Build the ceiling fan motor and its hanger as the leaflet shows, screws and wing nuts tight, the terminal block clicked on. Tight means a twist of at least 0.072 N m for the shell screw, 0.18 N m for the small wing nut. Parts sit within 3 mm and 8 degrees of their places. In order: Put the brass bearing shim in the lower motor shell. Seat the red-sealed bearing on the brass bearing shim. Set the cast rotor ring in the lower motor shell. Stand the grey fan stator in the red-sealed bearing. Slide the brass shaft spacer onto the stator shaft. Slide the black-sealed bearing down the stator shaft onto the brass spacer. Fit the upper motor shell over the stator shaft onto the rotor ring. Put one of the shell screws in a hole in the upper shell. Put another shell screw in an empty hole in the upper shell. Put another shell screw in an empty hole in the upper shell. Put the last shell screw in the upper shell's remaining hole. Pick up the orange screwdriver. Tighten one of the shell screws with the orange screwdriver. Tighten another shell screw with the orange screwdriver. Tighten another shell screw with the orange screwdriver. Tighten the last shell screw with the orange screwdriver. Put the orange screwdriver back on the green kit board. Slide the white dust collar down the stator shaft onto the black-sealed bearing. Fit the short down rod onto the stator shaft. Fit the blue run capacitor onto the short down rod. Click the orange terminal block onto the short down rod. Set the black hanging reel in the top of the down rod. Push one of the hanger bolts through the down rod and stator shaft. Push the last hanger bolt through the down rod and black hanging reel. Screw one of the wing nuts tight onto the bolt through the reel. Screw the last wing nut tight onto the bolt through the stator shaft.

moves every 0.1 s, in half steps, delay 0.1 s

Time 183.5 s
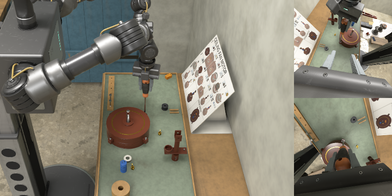C543 R509771554500600500600500504032e493670502 L503753598503571429400500495046e452717682

R500500500500380500500e500500500
R498498499500390500500
R499498497500408500500e501500498
R500498500500444500500
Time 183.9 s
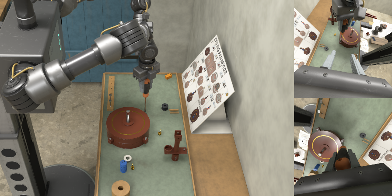C543 R509771554500600499564500577032e492670502 L503753598503571429400500495046e452717682

hold
hold
R498500499500500500500
R498500499
